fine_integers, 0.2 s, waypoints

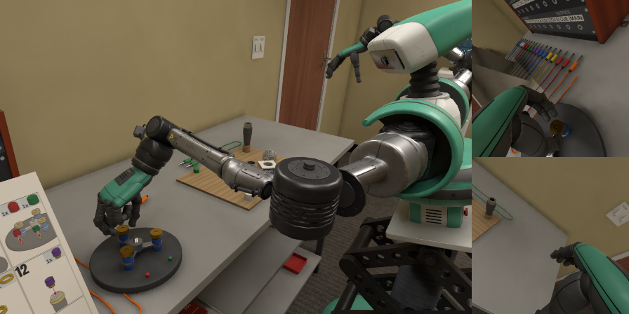R 395 -376 300, 0 0 -100, 100 0 0, 96, tips 15 -12 123, 21 106 124, 4 106 125, -13 107 122, -28 104 102. L 535 552 76, 0 0 -100, -32 -95 0, 27, tips 15 -25 124, 24 -67 125, 6 -68 126, -10 -40 66, -22 -39 59. Base. Camera 21 890 496, 51 -76 -40, -82 -57 4
39545,-37637,30006,-22214,-22208,5,9600,1495,-1202,12307,2112,10563,12425,395,10632,12533,-1254,10667,12163,-2815,10435,10223,53543,55209,7617,30963,-5111,-12,2716,1517,-2543,12449,2413,-6749,12539,640,-6769,12553,-986,-3999,6597,-2174,-3902,5921,0,0,0

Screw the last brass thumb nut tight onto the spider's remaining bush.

39551,-37632,30011,-22216,-22212,5,9600,1492,-1200,12307,2112,10562,12425,393,10631,12533,-1256,10666,12164,-2816,10434,10224,53536,55240,6642,30959,-5113,-2,1860,1513,-2861,12451,2414,-6255,12539,641,-6168,12554,-989,-4002,6611,-2159,-3906,5919,-1,1,-1
